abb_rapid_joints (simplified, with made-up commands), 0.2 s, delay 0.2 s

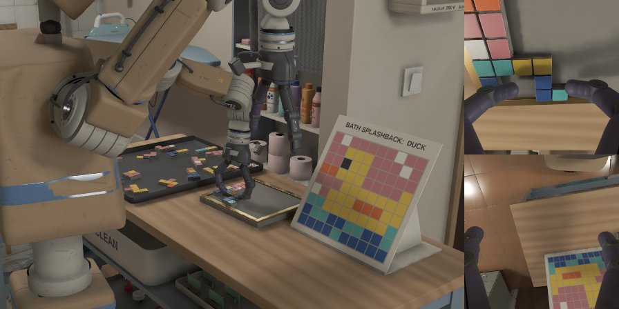R joints 155 30 -126 108 -76 50 67, 336 -270 357, 0 0 -100, 0 100 0, 126, tips 0 -74 146, 0 74 147. L joints 89 -3 -143 29 -59 50 -120, 499 223 30, -13 -5 -99, 28 -96 1, 47, tips 0 32 130, 0 -31 131. Torso joints 523. Base. Camera -217 -1238 688, 42 85 -32, 90 -44 1
T_ROB_R: MoveAbsJ [154.7,29.6,-125.9,108.1,-76.4,50.5,66.9], v10, fine, tool0;
T_ROB_R: g_MoveTo 126.1;
T_ROB_R: Set_thumb [0.0,-74.4,146.1];
T_ROB_R: Set_index [0.0,73.7,146.7];
T_ROB_L: MoveAbsJ [88.6,-2.7,-143.3,29.1,-59.1,50.0,-119.8], v10, fine, tool0;
T_ROB_L: g_MoveTo 46.9;
T_ROB_L: Set_thumb [0.0,32.1,130.4];
T_ROB_L: Set_index [0.0,-31.4,130.6];
Set_torso [523.1];
Set_base [0.0,0.0,0.0];

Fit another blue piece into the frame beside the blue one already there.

T_ROB_R: MoveAbsJ [154.7,29.6,-125.9,108.2,-76.4,50.5,67.0], v10, fine, tool0;
T_ROB_R: Set_index [0.0,73.6,146.8];
T_ROB_L: MoveAbsJ [97.1,12.9,-123.2,53.0,-71.2,30.2,-122.7], v500, fine, tool0;
T_ROB_L: g_MoveTo 46.5;
T_ROB_L: Set_thumb [0.0,32.5,130.3];
T_ROB_L: Set_index [0.0,-31.5,130.5];
